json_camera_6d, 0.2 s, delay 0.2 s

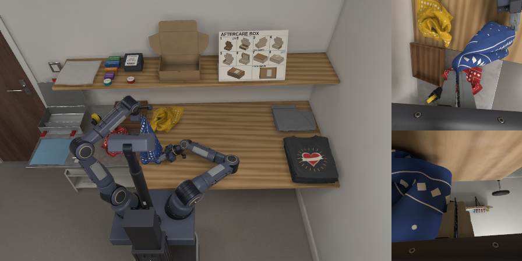R -242 193 1911, -82 46 33, 16 74 -65, 2. L -324 -81 1664, 3 23 97, 0 97 -23, 2. Base. Camera 2449, -3 -66 -75
{"right": {"position": [-0.242, 0.193, 1.911], "rotation": [0.548, 0.484, 0.682, 0.157, 0.742, -0.652], "gripper": 0.002}, "left": {"position": [-0.324, -0.081, 1.664], "rotation": [0.999, -0.006, -0.033, -0.001, 0.974, -0.227], "gripper": 0.002}, "base": [0.000, 0.000, 0.000]}

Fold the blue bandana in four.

{"right": {"position": [-0.240, 0.192, 1.910], "rotation": [0.552, 0.481, 0.681, 0.153, 0.744, -0.650], "gripper": 0.003}, "left": {"position": [-0.324, -0.081, 1.664], "rotation": [0.999, -0.006, -0.033, -0.001, 0.974, -0.226], "gripper": 0.001}, "base": [0.000, 0.000, 0.000]}
